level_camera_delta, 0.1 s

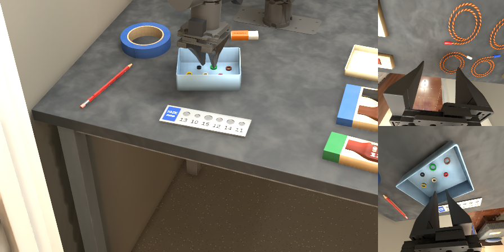R 17 725 1059, -9 98 -19, 92 1 -39, 21. L 612 649 753, 4 100 -1, 92 -4 -40, 75. Camera 774, -2 65 76, 100 3 0

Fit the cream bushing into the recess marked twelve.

R494512514497500501500
